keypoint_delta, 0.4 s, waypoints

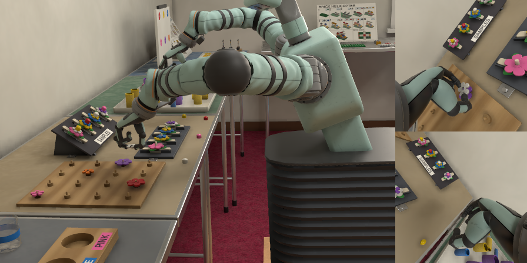R -97 301 1774, 0 100 0, -100 0 -4, 17, tips 14 18 90, 14 60 91, 6 36 62. L -192 405 1265, 0 100 -1, 95 0 -32, 9, tips 15 -24 90, 15 -53 92, 6 -38 53. Base. Camera 453, -1 28 96, 100 4 0

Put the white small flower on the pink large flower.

R500500500496500500505500500i500500500m500500499 L527500552490501498512501503t500496498i501506498m500500500 B500500500
